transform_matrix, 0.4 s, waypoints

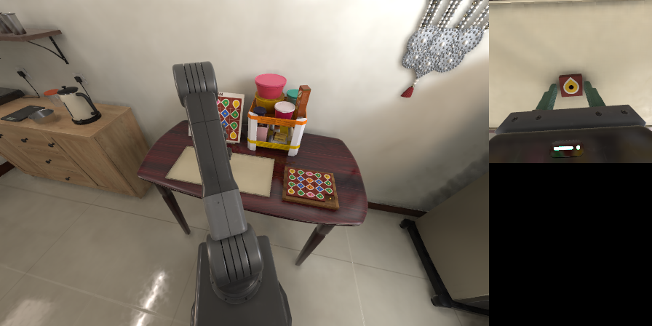R 595 36 27, 0 0 -100, -26 -96 0, 54. Base. Camera -87 -9 734, 70 -8 -71, -11 -99 0
matrix: 0.965 -0.262 0.001 0.595 -0.262 -0.965 0.000 0.036 0.000 -0.001 -1.000 0.027; gripper: 0.054
base: 0.000 0.000 0.000

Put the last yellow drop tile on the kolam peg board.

matrix: 0.965 -0.262 0.000 0.596 -0.262 -0.965 0.000 0.035 0.000 0.000 -1.000 0.028; gripper: 0.034
